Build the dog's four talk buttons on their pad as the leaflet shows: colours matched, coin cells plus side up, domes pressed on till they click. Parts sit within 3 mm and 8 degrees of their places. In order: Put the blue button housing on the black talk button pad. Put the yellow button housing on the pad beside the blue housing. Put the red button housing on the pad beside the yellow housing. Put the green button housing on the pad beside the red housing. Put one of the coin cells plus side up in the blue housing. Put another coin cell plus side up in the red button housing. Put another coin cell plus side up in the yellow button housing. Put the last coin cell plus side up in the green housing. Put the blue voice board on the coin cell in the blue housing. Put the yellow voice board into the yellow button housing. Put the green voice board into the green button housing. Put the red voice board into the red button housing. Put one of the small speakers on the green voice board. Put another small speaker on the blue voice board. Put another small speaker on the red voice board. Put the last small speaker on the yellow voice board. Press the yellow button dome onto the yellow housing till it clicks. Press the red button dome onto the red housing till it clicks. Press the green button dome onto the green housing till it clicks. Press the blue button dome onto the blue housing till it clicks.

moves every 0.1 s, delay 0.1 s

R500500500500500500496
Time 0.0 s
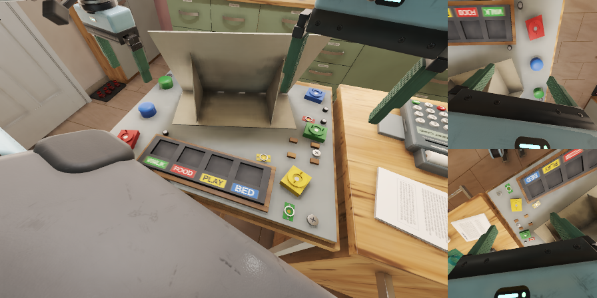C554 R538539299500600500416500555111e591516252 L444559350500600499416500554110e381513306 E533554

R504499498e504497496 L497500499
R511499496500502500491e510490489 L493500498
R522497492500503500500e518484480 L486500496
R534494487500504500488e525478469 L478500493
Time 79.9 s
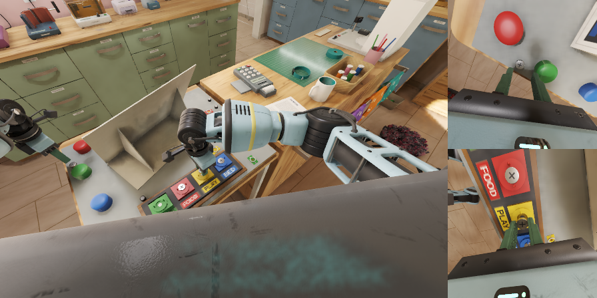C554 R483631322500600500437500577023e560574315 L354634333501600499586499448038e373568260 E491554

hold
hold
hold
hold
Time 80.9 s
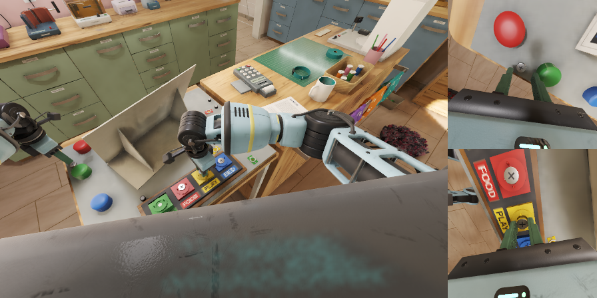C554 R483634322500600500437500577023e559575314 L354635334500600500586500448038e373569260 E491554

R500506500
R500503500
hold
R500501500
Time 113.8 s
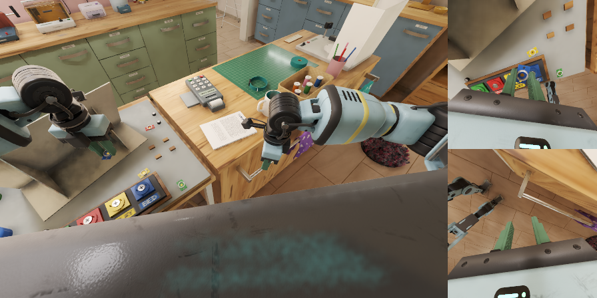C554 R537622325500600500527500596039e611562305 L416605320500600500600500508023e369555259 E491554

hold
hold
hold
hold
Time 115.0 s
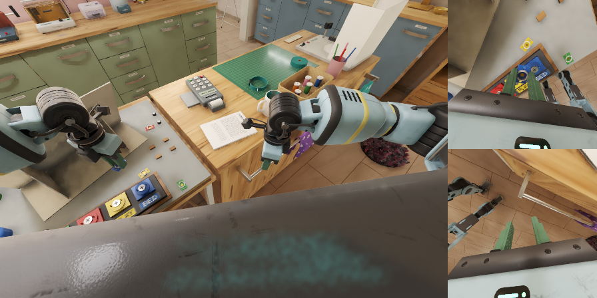C554 R537622325500600500527500596039e611562305 L422615314500600500595500470023e369559259 E491554

L510516492500517500500
L510516491500517500500
L510515491500517500500
L509516492500517500500
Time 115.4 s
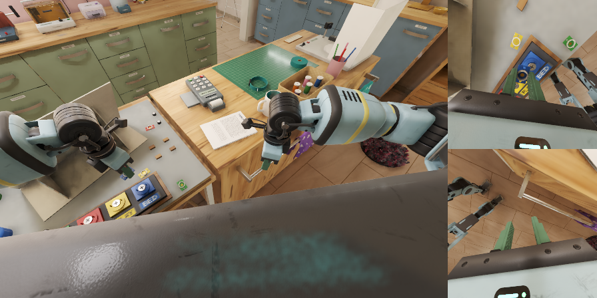C554 R537622325500600500527500596039e611562305 L427622310500600500584500446023e370562259 E491554

L509516493500517500500
L509516493501517500500
L507516494501515500500
L505516495500512500500
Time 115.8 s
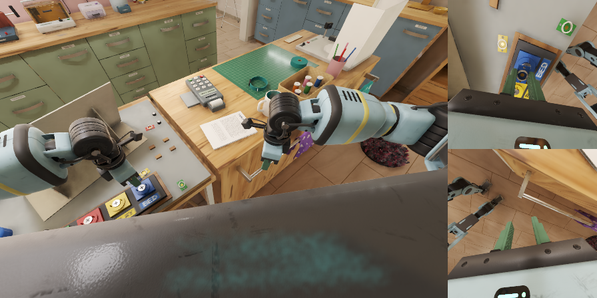C554 R537622325500600500527500596039e611562305 L430629307500600500568500426023e371565259 E491554

L502511498500507500500
L500505500
L500501500
hold
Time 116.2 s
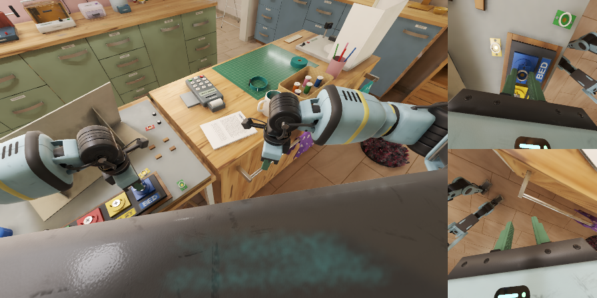C554 R537622325500600500527500596039e611562305 L431632307500600500563500422023e371566259 E491554

L500500500
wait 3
L499500503
L499501506
L499501505
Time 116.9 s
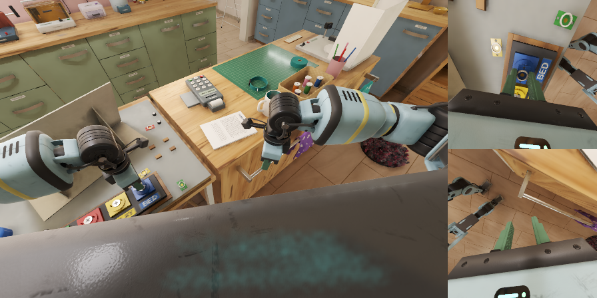C554 R537622325500600500527500596039e611562305 L431633308500600500563500422023e372566260 E491554

L499500503
hold
L500501500
L500503500
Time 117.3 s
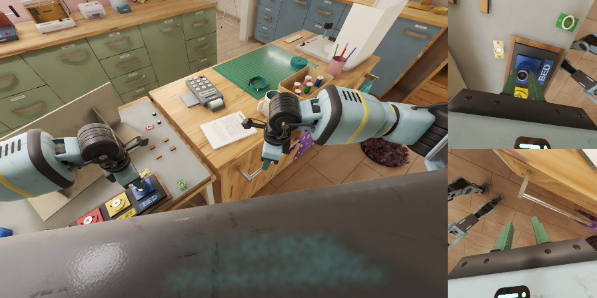C554 R537622325500600500527500596039e611562305 L430633309500600500563500422023e372566260 E491554

L500505500e501498502
L500505500
L500503500
L500503500
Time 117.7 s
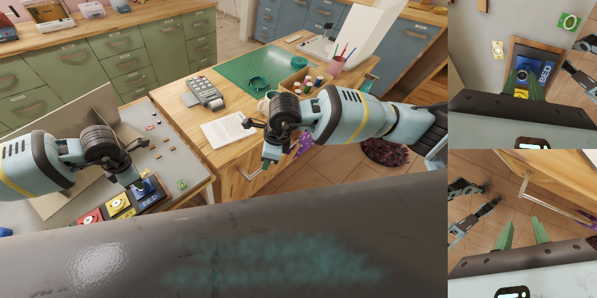C554 R537622325500600500527500596039e611562305 L430635309500600500563500422023e372566260 E491554

hold
hold
L501498499
L502496497
L502496496
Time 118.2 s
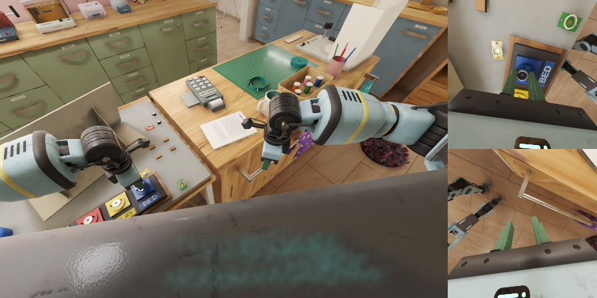C554 R537622325500600500527500596039e611562305 L431634309500600500563500422023e372566260 E491554

L502497496
L502498497
hold
hold
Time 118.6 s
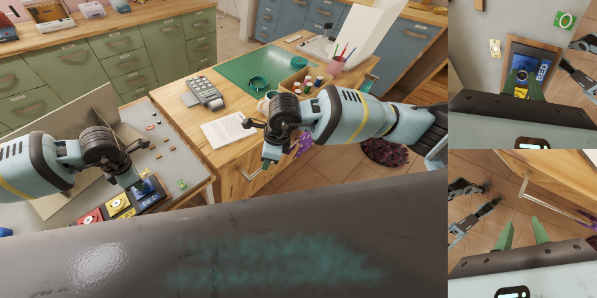C554 R537622325500600500527500596039e611562305 L432633307500600500563500422023e372566260 E491554

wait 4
L500502499
L500503499
L500503499
L500503500
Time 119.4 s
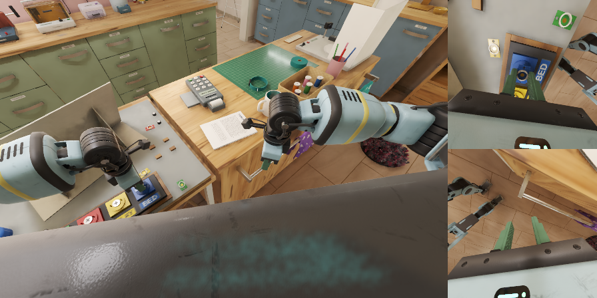C554 R537622325500600500527500596039e611562305 L432634307500600500563500422023e372566260 E491554

L500504500
L500505500
L500505500
L500504500
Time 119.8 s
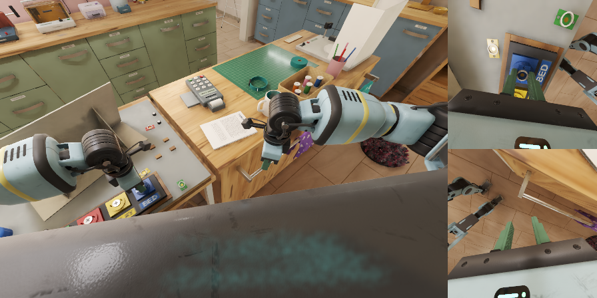C554 R537622325500600500527500596039e611562305 L432636307500600500563500422023e372567260 E491554

hold
L500501500
hold
hold
hold
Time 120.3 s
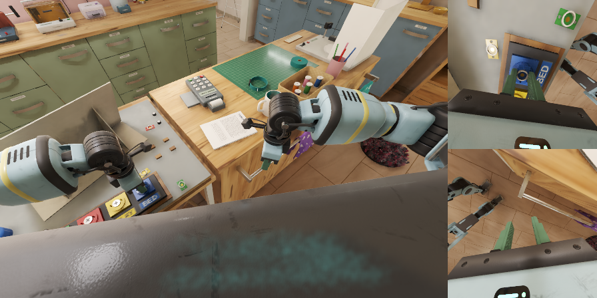C554 R537622325500600500527500596039e611562305 L432637307500600500563500422023e372567260 E491554

L500500500500500500510
L500500500500500500509
hold
hold
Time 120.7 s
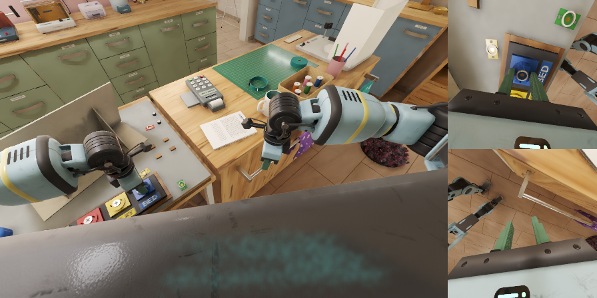C554 R537622325500600500527500596039e611562305 L432637307500600500563500422032e372567260 E491554

L500497500
L500491500
L499487502500504500500
L499489503500512500500
L498492506500517500500
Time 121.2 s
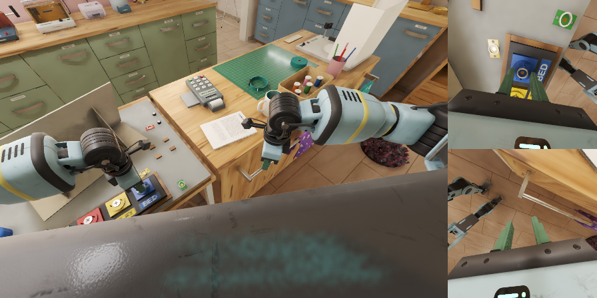C554 R537622325500600500527500596039e611562305 L431633307500600500559500419032e371565260 E491554

L497496508500518500500
L497498509500518501504
L497498509500518501500
L497499509500519500506
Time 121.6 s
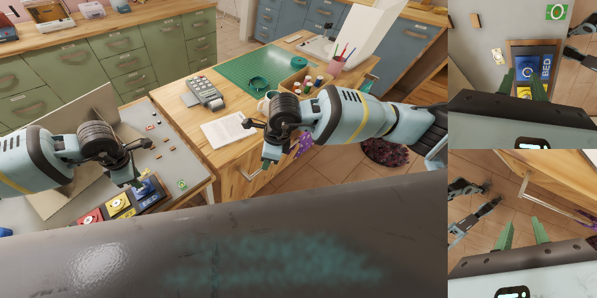C554 R537622325500600500527500596039e611562305 L430631311500600500534500406036e372564262 E491554

L496500509500519500500
L496500509500518500506
L497500510500518500500
L497500510500518500505
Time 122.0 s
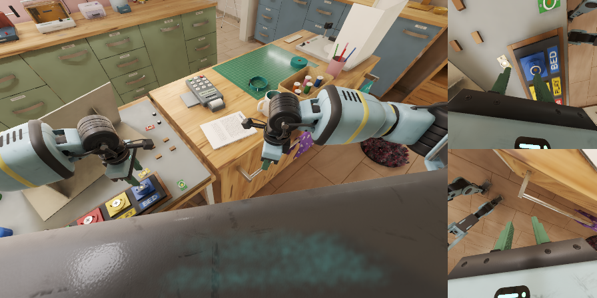C554 R537622325500600500527500596039e611562305 L429631315500600500507500400048e373563263 E491554

L497500510500518500500
L497501509501518500500
L497502509501518501500
L496502509500518501500
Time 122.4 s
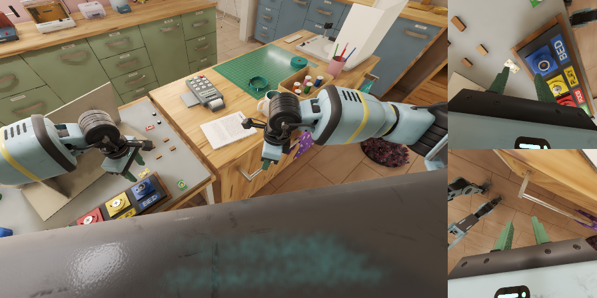C554 R537622325500600500527500596039e611562305 L427631319500600500479500402053e374563265 E491554

L497501509500519500500
L497502509500518500503e502495505
L496503509500518500500
L497504508500517500500
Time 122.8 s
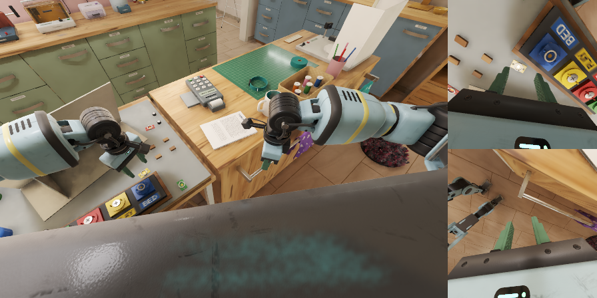C554 R537622325500600500527500596039e611562305 L426632323500600500452500412056e375561267 E491554

L498507506500516500500
L499507504500512500500
L499505501
L500502500
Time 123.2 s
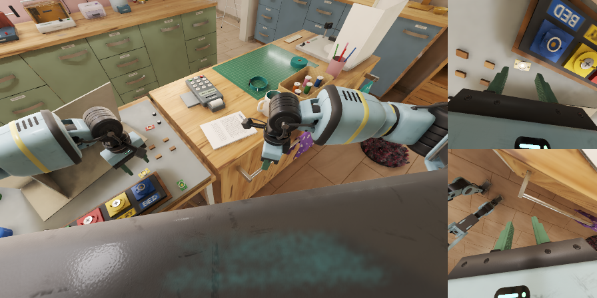C554 R537622324500600500527500596039e611562305 L425635325500600499435500424056e376562268 E491554

L500501500
hold
hold
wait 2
L500506499
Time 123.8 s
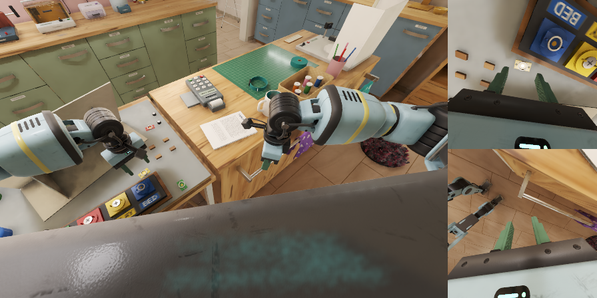C554 R537622325500600500527500596039e611562305 L425635325500600500435500424056e376562268 E491554

L500512499501501501500
L500517499
L500519500
L500518500
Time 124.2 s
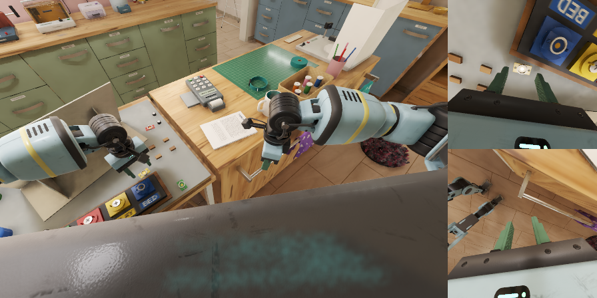C554 R537622325500600500527500596039e611562305 L425642325499600500434500424056e377565268 E491554

L500513500
L501508500
hold
L500501500
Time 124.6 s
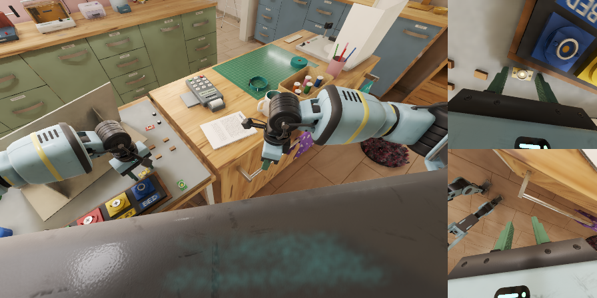C554 R537622325500600500527500596039e611562305 L425646325499600500434500425056e378567269 E491554

L500500500500500500478
hold
hold
hold
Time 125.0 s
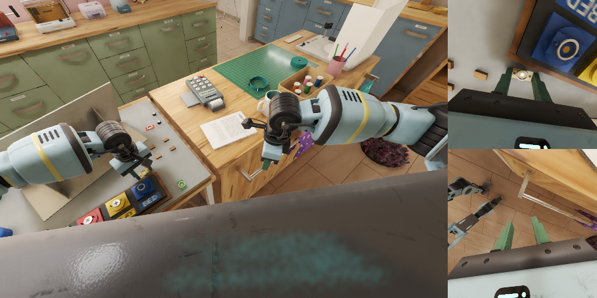C554 R537622325500600500527500596039e611562305 L425646325499600500434500425040e378567269 E491554

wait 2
L499495500500500500490
L499487499500501500500
L499476496500503500500
L498468491500504500500
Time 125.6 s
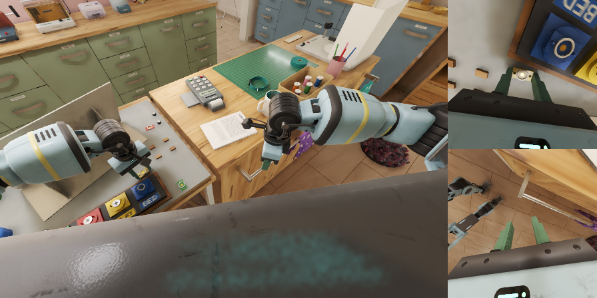C554 R537622324500600500527500596039e611562305 L425642324499600500433500425040e377565268 E491554

L493468479499504500500
L489473468499505500500
L486483459500506500500
L485493455500506500500
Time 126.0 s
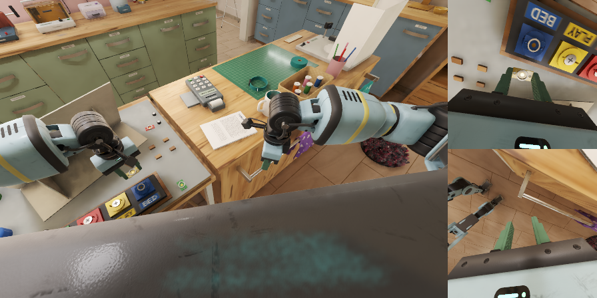C554 R537622325500600500527500596039e611562305 L421629314499600501428500430040e368558257 E491554

L486501457499505500500
L489504463499504500500
L492508474500504500500
L494510484
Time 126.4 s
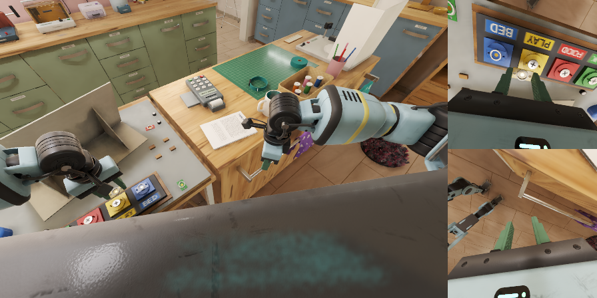C554 R537622325500600500527500596039e611562305 L416629296500600500423500436040e362557243 E491554

L497508493499501500500
L499504498
L500502500
hold
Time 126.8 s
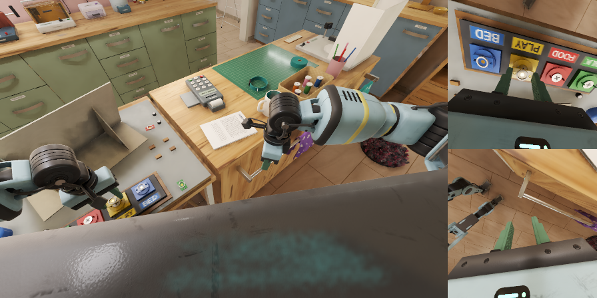C554 R537622324500600500527500596039e611562305 L415632293500600500422500437040e361557242 E491554

hold
hold
hold
L500502500
L500503500
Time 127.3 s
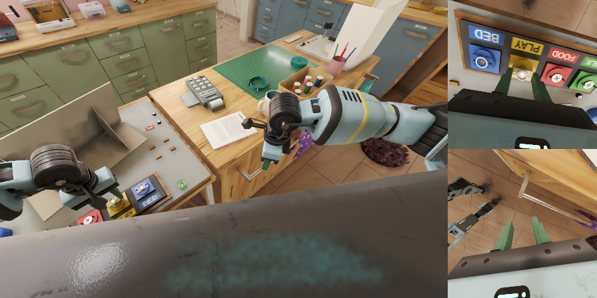C554 R537622325500600500527500596039e611562305 L415633293500600500422500437040e361557242 E491554

L500504500
L500505500
L500506500
L501505500e501499503
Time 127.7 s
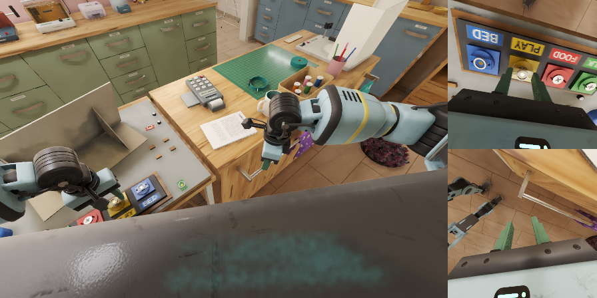C554 R537622325500600500527500596039e611562305 L415635293500600500422500437040e362558242 E491554

L501505500
L500504500
hold
L500501500
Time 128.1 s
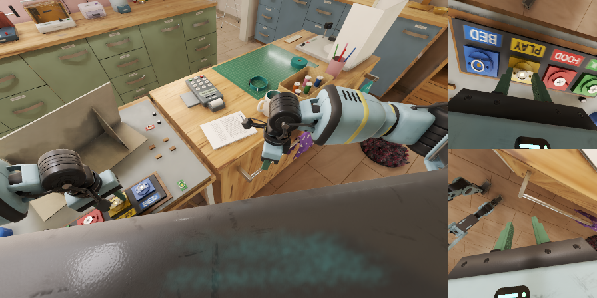C554 R537622325500600500527500596039e611562305 L415636293500600500422500437040e362558243 E491554

hold
hold
L500500500500500500510
L500500500500500500509
hold
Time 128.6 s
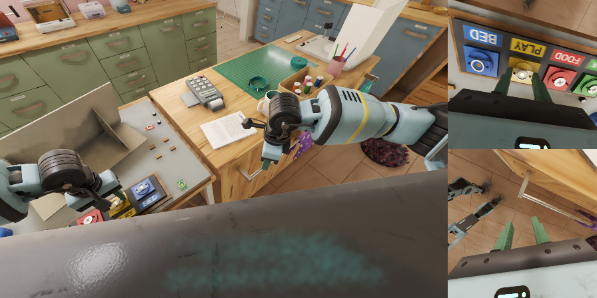C554 R537622325500600500527500596039e611562305 L415637293500600500422500437049e362558243 E491554

hold
L500497500
L500491500
L507487503
L519487508
